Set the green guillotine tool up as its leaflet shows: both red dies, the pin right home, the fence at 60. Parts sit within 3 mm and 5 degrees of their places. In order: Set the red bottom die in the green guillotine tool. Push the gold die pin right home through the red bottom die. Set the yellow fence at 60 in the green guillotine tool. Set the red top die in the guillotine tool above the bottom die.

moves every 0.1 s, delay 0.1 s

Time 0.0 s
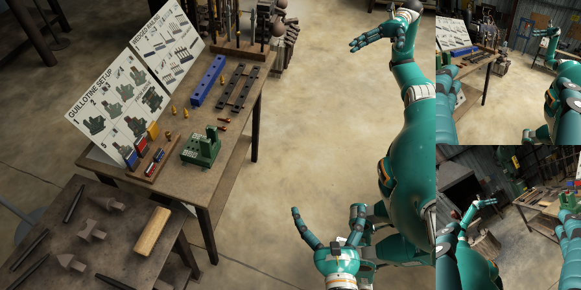C552 R617649459430507429437542565126t500425646i512574647m488574647e683713516 L554669327507507600598480495126t500575645i512426647m488426647e612697245

hold
R501496500e491500501 L501496499e493514504
R502488500500500501500e478497502 L503487498500500501500e481530511
R502481499e472490501 L502480498e472532519
R501480500e474486499 L500480498e472524524
R499484501e477488497 L500485499e475517525
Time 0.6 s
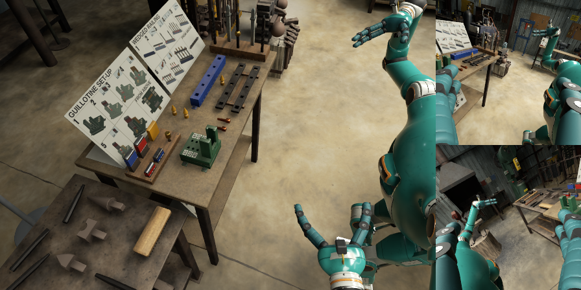C552 R618642459430506428436541565126t500425646i512574647m488574647e675711517 L554662326507506600598481495126t500575645i512426647m488426647e605707249

R497494501500500499500e480496497 L498496500e478518524
R497501501e487501498 L497502500499499499500e485515516
Re495501500 Le494507506
L501499500500500500500
hold
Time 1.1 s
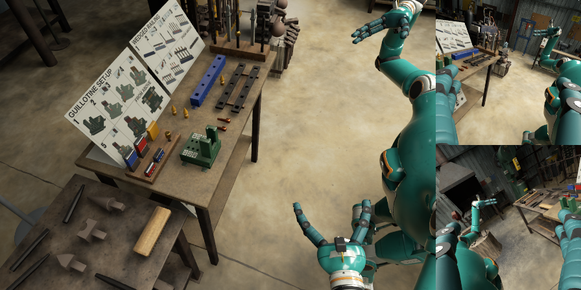C552 R616640459430507428437542565126t500425646i512574647m488574647e667709516 L553661327506507600598480495126t500575645i512426647m488426647e596714259

hold
B503501500
B509503499
R498500499500500499500 B518505497
B527508495
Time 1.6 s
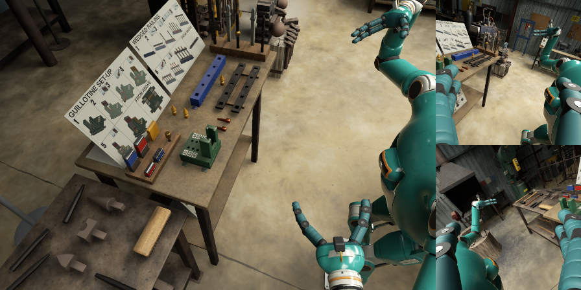C552 R615640459430506429437542565126t500425646i512574647m488574647e665709516 L552660327507507600598480495126t500575645i512426647m488426647e594714259

B536511494
B543513494
B549515493
B555516492
B559517491
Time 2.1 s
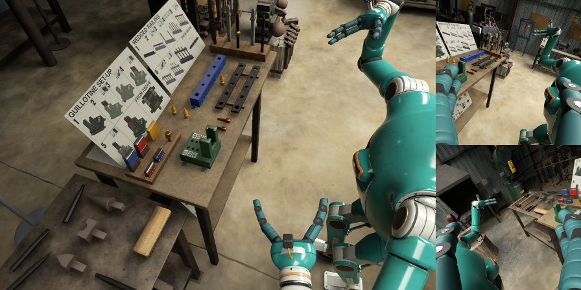C552 R593640460429507430439542567126t500425646i512574647m488574647e648708515 L527660329509507599598480493126t500575645i512426647m488426647e570714260

R499500501 B563519490
B566520490
B567520490
B567519490
B566519490
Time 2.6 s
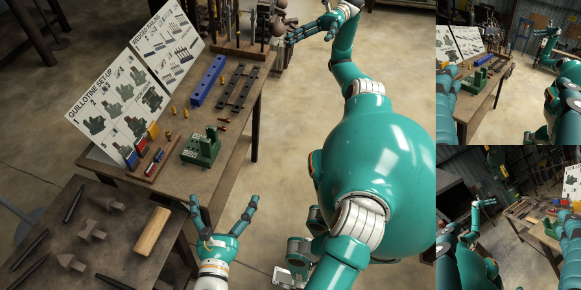C552 R559640462426507433441542569126t500425646i512574647m488574647e617708515 L488661333513507599597480489126t500575645i512426647m488426647e530714263

B564519490
B561518491
B557517491
B552516492
B546514493
